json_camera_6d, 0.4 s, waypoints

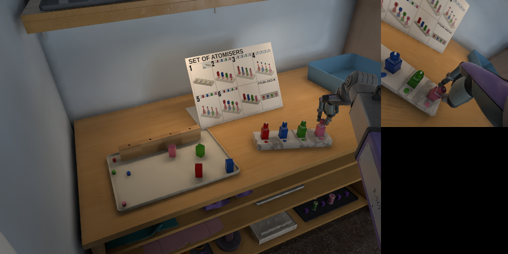R 491 -25 991, 4 82 57, -3 -57 82, 0, tips 5 37 122, 25 58 122, 5 39 90, -9 33 81, -18 33 72. Base. Camera 1466, -5 -82 -57
{"arm": {"position": [0.491, -0.025, 0.991], "rotation": [-0.999, 0.052, 0.002, -0.028, -0.573, 0.819], "gripper": 0.000, "thumb": [0.005, 0.037, 0.122], "index": [0.025, 0.058, 0.122], "middle": [0.005, 0.039, 0.090], "ring": [-0.009, 0.033, 0.081], "little": [-0.018, 0.033, 0.072]}, "base": [0.000, 0.000, 0.000]}

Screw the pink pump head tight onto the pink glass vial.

{"arm": {"position": [0.491, -0.025, 0.991], "rotation": [-0.999, 0.052, 0.003, -0.028, -0.573, 0.819], "gripper": 0.000, "thumb": [0.017, 0.040, 0.120], "index": [0.017, 0.058, 0.121], "middle": [0.005, 0.038, 0.090], "ring": [-0.009, 0.033, 0.081], "little": [-0.018, 0.033, 0.072]}, "base": [0.000, 0.000, 0.000]}
